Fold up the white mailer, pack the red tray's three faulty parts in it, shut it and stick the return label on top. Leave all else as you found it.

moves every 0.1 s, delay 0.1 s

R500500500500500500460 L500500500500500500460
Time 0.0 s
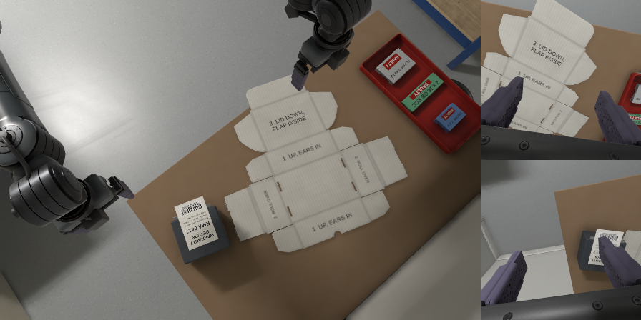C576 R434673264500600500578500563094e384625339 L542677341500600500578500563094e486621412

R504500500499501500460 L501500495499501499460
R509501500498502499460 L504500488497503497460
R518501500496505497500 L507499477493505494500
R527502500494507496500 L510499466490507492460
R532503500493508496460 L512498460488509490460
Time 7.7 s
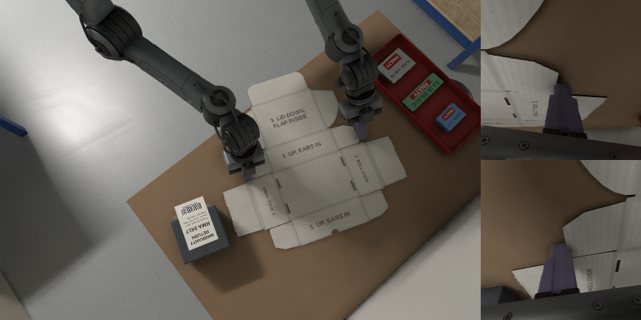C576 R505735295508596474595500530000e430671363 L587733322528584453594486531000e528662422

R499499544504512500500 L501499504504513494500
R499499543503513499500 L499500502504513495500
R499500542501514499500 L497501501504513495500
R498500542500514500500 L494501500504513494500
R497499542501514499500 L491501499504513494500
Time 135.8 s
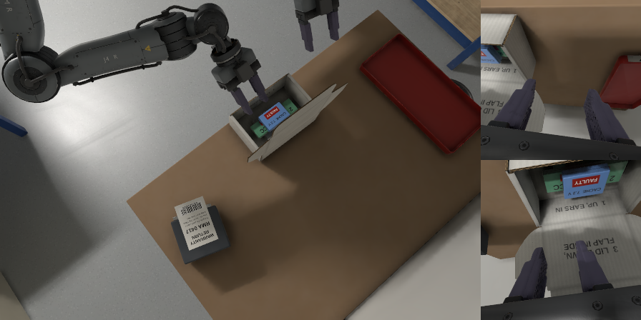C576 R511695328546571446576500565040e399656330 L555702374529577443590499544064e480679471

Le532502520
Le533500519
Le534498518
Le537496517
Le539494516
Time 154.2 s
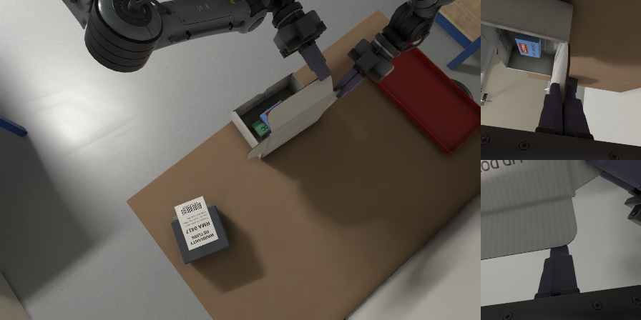C576 R546668334554522419583500555000e457615326 L560697337439563451563500422006e566627432

R493521509
R495521507
R497521505
R498520503
R499516501
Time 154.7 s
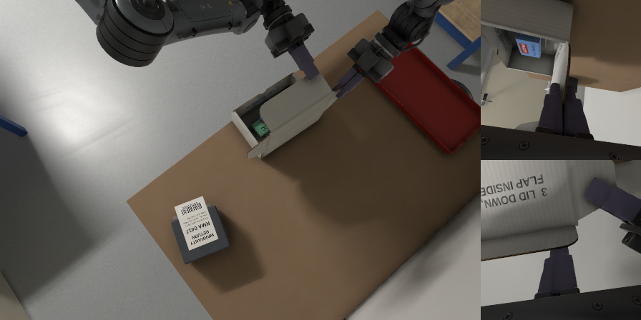C576 R542678339554523419583500555000e460619330 L560697337439562451563499422006e566627433

R499511500
hold
hold
hold
R501505498
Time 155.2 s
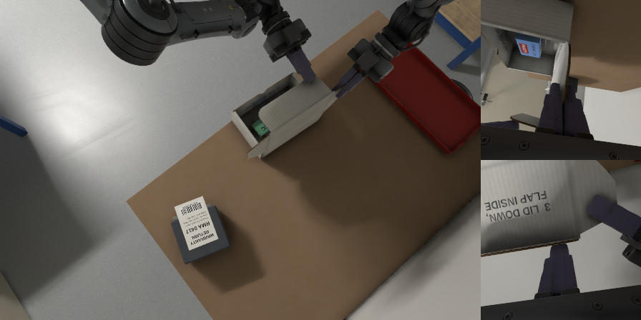C576 R542683339554523419583500555000e461621331 L560697337439562451563499422006e566627433

R502510496501499501500
R504515494502499501500
R505518491503499502500
R507517488
R507514487
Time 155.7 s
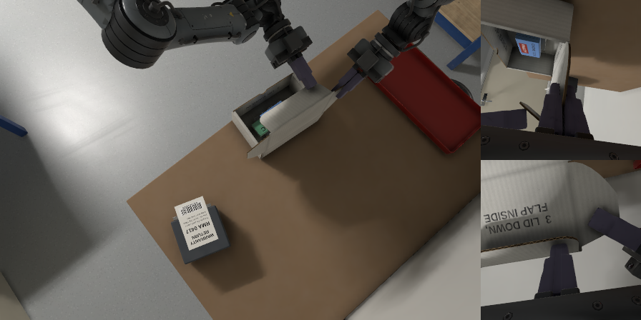C576 R544688337554525420583500556000e459625332 L560697337439562451563499422006e566627433

R508510487
R506507490
R494504507
R482501525
R477495535
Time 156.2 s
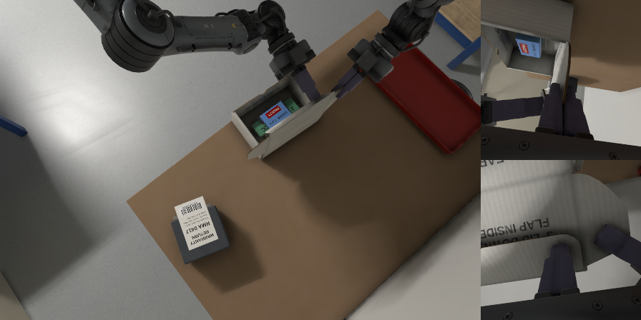C576 R545693334554526420583500556000e458628332 L560697337439562451563499422006e566628432

R477491535
R482491526
R489493516
R495496508
hold
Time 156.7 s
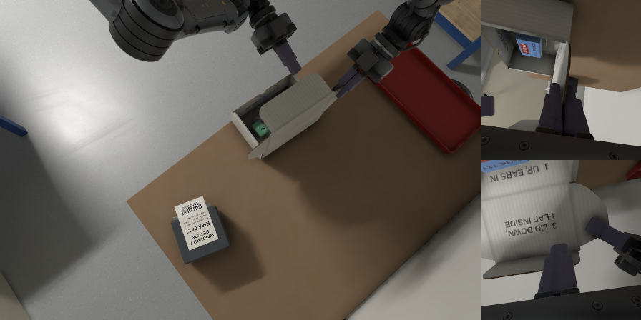C576 R535690349554526420583500556000e463623335 L560697337439562451563499422006e566627432

hold
hold
hold
R495500497501498501540
R488501492503495504540
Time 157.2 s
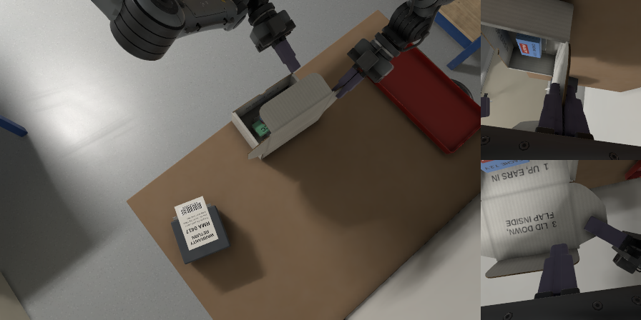C576 R535689350554526420583500556000e463623335 L560697337439562451563499422006e566627432

R479502485506492507540
R472503482508490509540
R469503481509489510540
R468503481510489510540
R468503481510489510529
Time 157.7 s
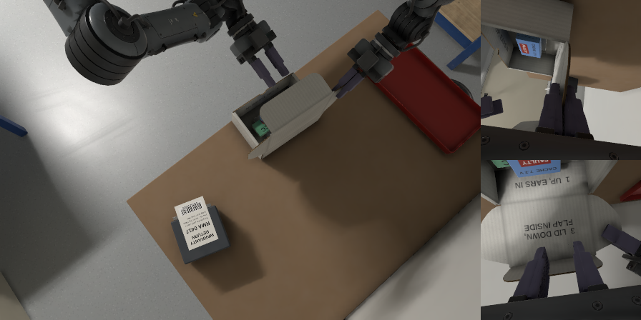C576 R523691342561543433573503568040e446618319 L560697337439562451563499422006e566627432

R468503482510488510500e406521478
R468502481509488509500
R468502479508488508500
R470502476506487506500
R473502473504486503500
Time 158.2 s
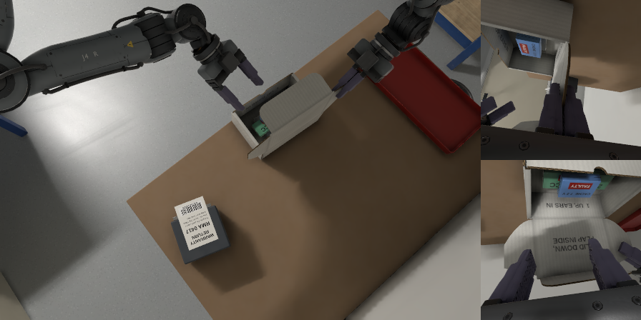C576 R505692332564564457555501583069e398626310 L560697337439562451563499422006e566627432

R477501471502486499500
R480501470500485496500
R482500469499484494500e464481507
R483500469498484493500e471483507
R485499470498484493500
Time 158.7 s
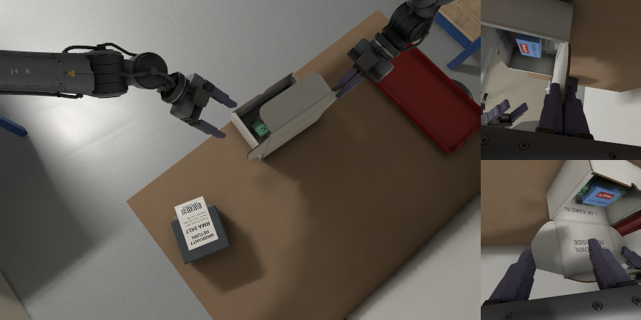C576 R492692316574563478530498595069e373616312 L560697337439562451563499422006e566627432

R488500472498483494500
R494500477498483495500
R500500482499483497500
R508500488500483499500
R514500492500483501500
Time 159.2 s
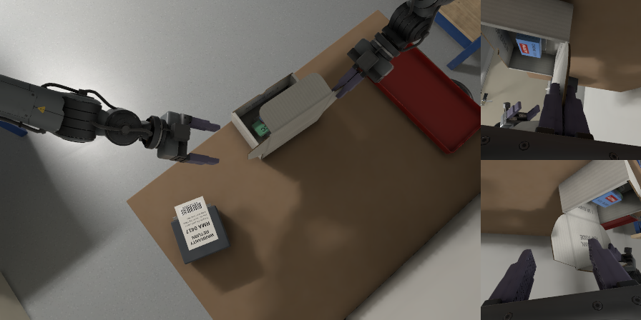C576 R487692302584555501499501600069e367612314 L560697337439562451563499422006e566627432

R517501494499482503500
R517501495499482503500
R517501495499482503500
R516501495499483503500
R516500495499483503500
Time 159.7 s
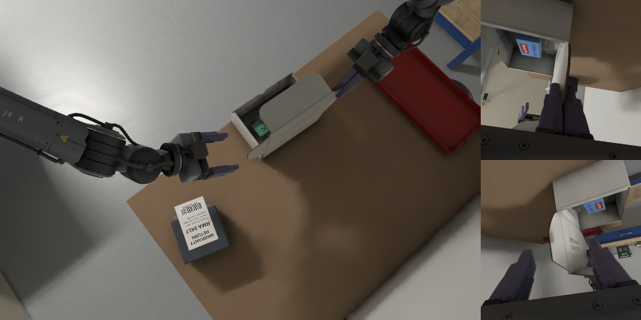C576 R496693299576558528465501594069e383611308 L560697337439562451563499422006e566627432

R515500495499484503500
R511500496500488502500
R507500498500493501500
hold
R501500500
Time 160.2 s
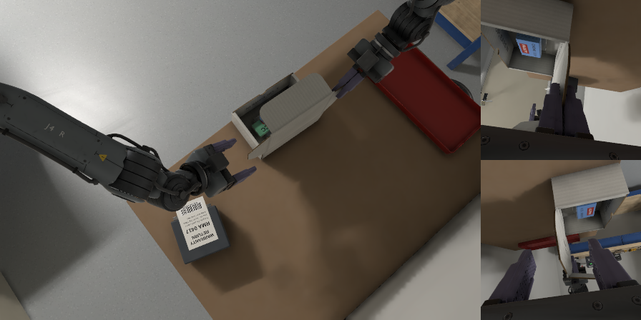C576 R502693296565561545443500582069e401610305 L560697337439562451563499422006e566627432

hold
hold
R503503501
R506506503499499500500
R510509507e509503501
R512511508e511504501
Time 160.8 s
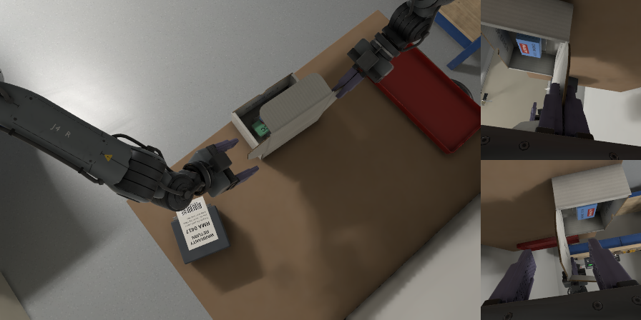C576 R504694297564562545442500582069e402611305 L560697337439562451563499422006e566627432

R513513509499500499500
R513512509
R510509507
R506505503
R502503501499500500500
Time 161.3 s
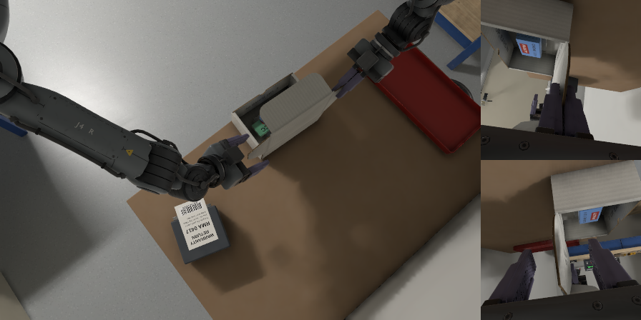C576 R510700302565561545442502581069e408614306 L560697337439562451563500422006e566627432

hold
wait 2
R500500500500500500460
R500500500500500500460
R500500500500500500460
hold
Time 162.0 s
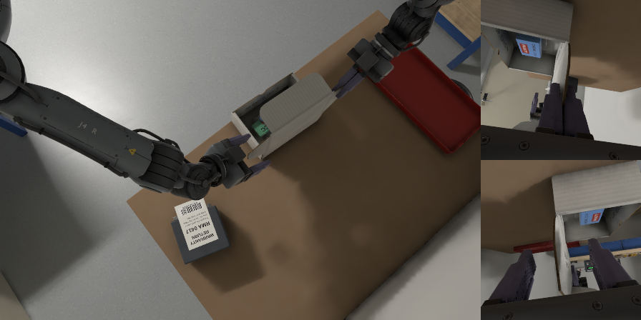C576 R511701302565562544442502581069e409615306 L560697337439562451563499422006e566627432

R500500500500500500460
R500500500500500500460
R500500500500500500471
hold
hold
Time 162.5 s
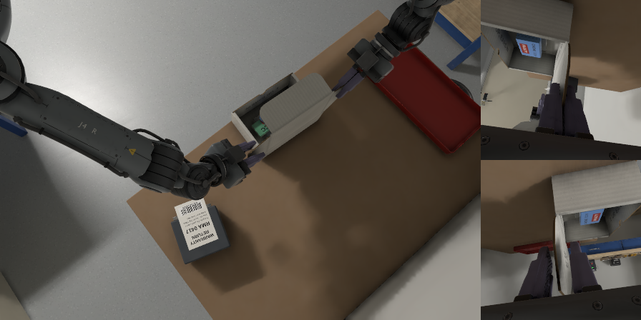C576 R511701302565562544442502581018e409615306 L560697337439562451563499422006e566627432

hold
hold
Re498506501
Re496513503
Re496516504
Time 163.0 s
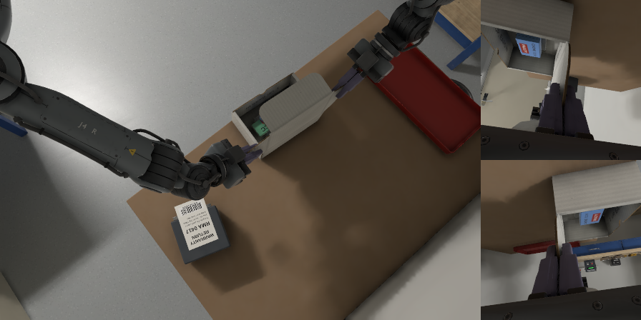C576 R511701302565562545442502581006e408616307 L560697337439562451563499422006e567628433

Re497517505
Re498517505
Re498517506
Re500517506
Re501517507
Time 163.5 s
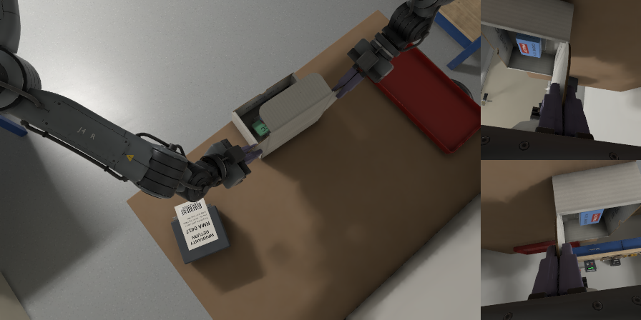C576 R511701302565562545442502581006e407624309 L560697337439562451563499422006e566627433

Re502518508
Re503518508
Re504517508
Re505516509
Re507516509
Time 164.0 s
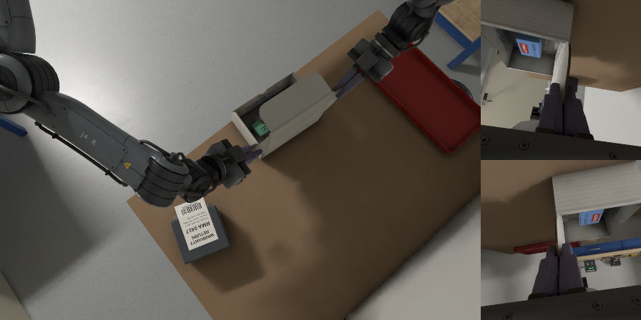C576 R511701302565562545442502581006e408634313 L560697337439562451563499422006e567628433

Re507516510
R501500500e508515510
Re509514510
Re510514511
Re511513511
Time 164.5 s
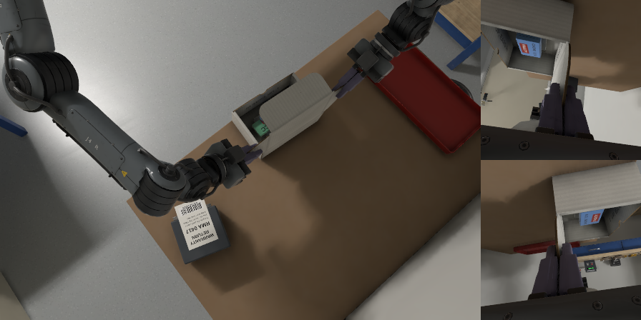C576 R511701302565562544442502581006e413642319 L560697337439562451563499422006e567627433

Re511512511
R500500500500501500500e506511510 L499500500500499501500
R500500501500504500500 L499500500500496501500
R499500502500509499500 L498500501500493501500
R499500504500514499500e467519513 L497501503499490501500
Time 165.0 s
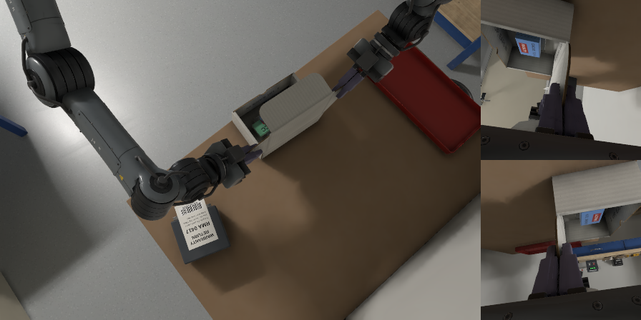C576 R511701302566562543444502583006e416649324 L560697337441562449565499424006e567629435

R499500505501517499500e463520516 L496501503499487500500e501525537
R498500506501518499500e468522522 L496500503499484501500e498526539
R499500506501519499500 L496500503499483501500
R500500506501519500500 L496500502499482501500
R500500506501519500500 L497500501499481501500
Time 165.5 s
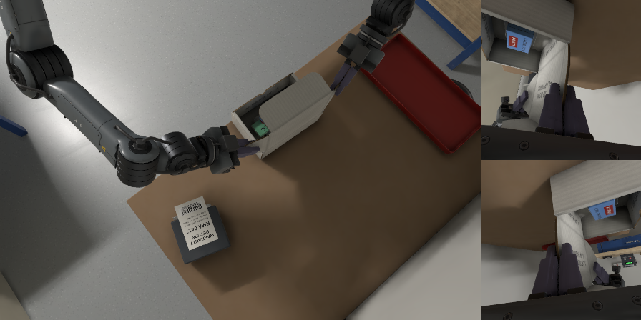C576 R510701305576562520472502596006e398660334 L558697338456562435582498442006e568640453

R501500505501519499500 L496500500499481501500
R501500505501519499500 L496500500499481501500
R502500505501519500500 L496500500499481501500
R502500506501519500500 L496500500500481501500
R503500506501519500500 L496500500500481501500
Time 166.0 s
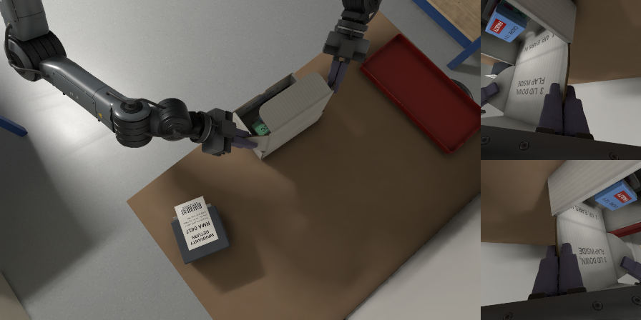C576 R509701307579561493508502600006e390669349 L557697339482561423597498476006e563648467

R503500505500519500500 L496500499499481501500
R504500505500519500500 L496501499499482501500
R504500505501519500500 L496501499500482501500
R504500505501519500500 L496500498500481500500
R504500504500519499500 L496500498500481500500
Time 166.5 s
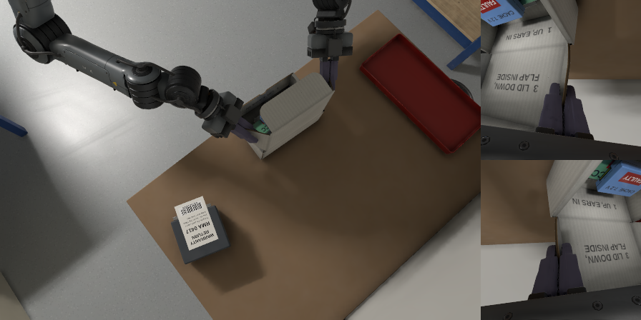C576 R510701310571561465544501590006e389675364 L555697339509561422599500512006e557656471

R504500504500519500500 L496501498499482500500e489510492
R505500504500519500500 L497501497500482500500e491508488
R506500504500519500500 L498500497500481500500
R505500504500517499500 L496500498499482500500
R503502504497514498500 L495502500497486498500
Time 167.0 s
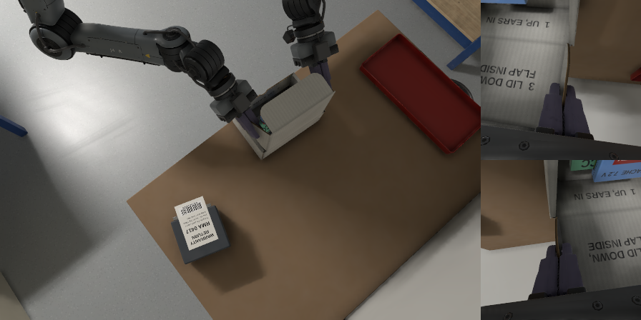C576 R512701313554561442573500568006e397677366 L553697338537561430589500546006e550661466

R501504505494511496500 L494504502493490496500
R498505507490506492500 L493505506489495493500
R496507508486502490500 L493506509486498490500e506492488
R494508509485500490500 L493507511485499489500e498500490
R495508508485500490500 L493508510485500489500e489509494
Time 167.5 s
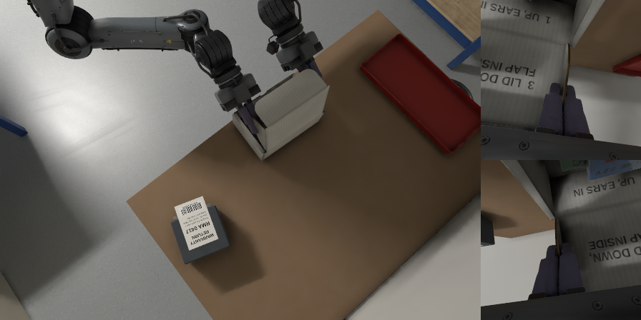C576 R512703316549546426583499555006e402677368 L550698341553545429580501561006e553658457

R495509506485500490500 L494509509485500489500e483514496
R496509506485500489500 L494509509485500489500e478516498
R496509505485500490500 L494509508485500490500e473519501
R496508505487501491500 L495508507487500491500e473519503
R497506504491501494500 L496506506491499493500e478514503
